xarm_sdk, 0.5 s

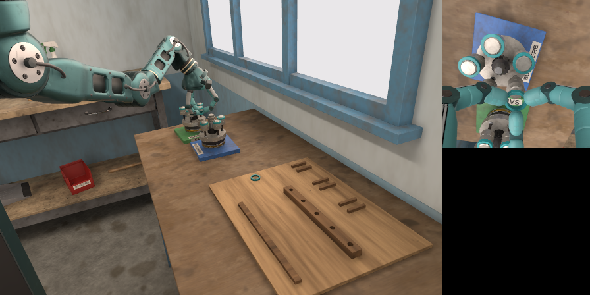R 463 461 141, 0 -1 -100, -97 25 0, 23, tips 0 -20 136, 17 10 136, -17 10 136. Base. Camera 286 -580 498, 20 88 -43, 96 -27 -10
arm.set_servo_cartesian([463.5, 460.5, 140.7, 180.0, -0.4, -104.2])
arm.set_gripper_position(134)
arm.move_thumb(0.0, -20.3, 135.7)
arm.move_index(17.0, 9.8, 135.5)
arm.move_middle(-17.3, 10.0, 135.8)
base.move(0.0, 0.0, 0.0)

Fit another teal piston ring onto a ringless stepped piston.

arm.set_servo_cartesian([463.5, 464.8, 136.3, 180.0, -0.1, -104.2])
arm.set_gripper_position(48)
arm.move_thumb(0.0, -16.8, 133.2)
arm.move_index(15.0, 5.8, 133.5)
arm.move_middle(-14.3, 5.0, 133.5)
base.move(-0.1, 0.0, 0.0)
